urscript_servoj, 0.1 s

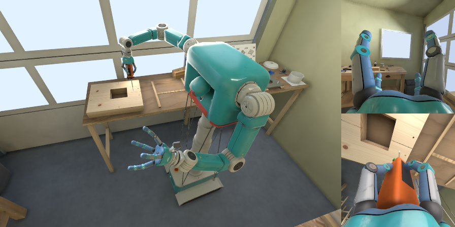R joints 43 88 -45 98 -88 85 53, 418 -505 271, 2 0 -100, -85 53 -2, 35, tips 0 -24 122, 25 0 121, 0 24 121, -23 0 121. L joints 5 11 3 117 -81 11 -122, 515 279 419, 83 -24 51, -55 -52 65, 126, tips 0 73 123, 73 0 123, 0 -73 123, -73 0 123. Torso joints 617. Base. Camera 537 612 910, -27 -66 -70, -93 36 3
servoj([0.7578, 1.5360, -0.7798, 1.7031, -1.5357, 1.4812, 0.9177]) # right
rq_move(184) # right
set_thumb([0.000, -0.024, 0.122]) # right
set_index([0.025, 0.000, 0.121]) # right
set_middle([0.000, 0.024, 0.121]) # right
set_ring([-0.023, 0.000, 0.121]) # right
servoj([0.0890, 0.1834, 0.0605, 2.0414, -1.4072, 0.1857, -2.1263]) # left
rq_move(0) # left
set_thumb([0.000, 0.073, 0.123]) # left
set_index([0.073, 0.000, 0.123]) # left
set_middle([0.000, -0.073, 0.123]) # left
set_ring([-0.073, 0.000, 0.123]) # left
set_torso([0.617])
set_base([0.000, 0.000, 0.0000])

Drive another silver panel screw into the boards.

servoj([0.8799, 1.3689, -0.8103, 1.6031, -1.6102, 1.5693, 0.8667]) # right
rq_move(215) # right
set_thumb([0.000, 0.006, 0.104]) # right
set_index([-0.017, 0.000, 0.086]) # right
set_middle([0.001, -0.018, 0.087]) # right
set_ring([0.017, 0.000, 0.092]) # right
servoj([0.0894, 0.1805, 0.0635, 2.0405, -1.4039, 0.1897, -2.1306]) # left
